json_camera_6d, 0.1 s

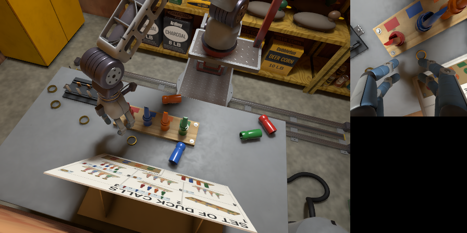R -191 22 716, -8 55 83, 75 58 -31, 40, tips 18 -28 147, 18 28 147, -18 28 146, -18 -28 147. Camera 1583, 6 -53 -85
{"arm": {"position": [-0.191, 0.022, 0.716], "rotation": [0.657, -0.602, 0.453, 0.750, 0.583, -0.312], "gripper": 0.040, "thumb": [0.018, -0.028, 0.147], "index": [0.018, 0.028, 0.147], "middle": [-0.018, 0.028, 0.146], "ring": [-0.018, -0.028, 0.147]}}

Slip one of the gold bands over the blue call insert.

{"arm": {"position": [-0.183, 0.062, 0.726], "rotation": [0.759, -0.496, 0.421, 0.643, 0.672, -0.367], "gripper": 0.042, "thumb": [0.018, -0.029, 0.147], "index": [0.018, 0.029, 0.147], "middle": [-0.018, 0.029, 0.146], "ring": [-0.018, -0.029, 0.147]}}
